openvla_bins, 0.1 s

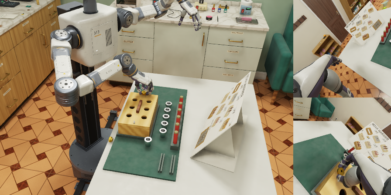R -15 -28 1488, -1 81 58, 100 -4 7, 18, tips 15 31 124, 24 64 125, 6 64 125, -10 43 55, -22 42 51. L 243 -419 1655, -2 81 58, -78 -37 50, 96, tips 15 12 123, 21 -106 124, 4 -106 125, -13 -107 122, -28 -104 102. Base. Camera 1810, 2 -81 -58

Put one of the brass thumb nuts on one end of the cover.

128 128 128 127 151 142 9 128 128 128 128 128 128 128 128 128 128 128 128 128 128 128 128 128 128 128 128 128 255 128 128 128 128 128 128 128 128 128 128 128 128 128 128 128 128 128 128
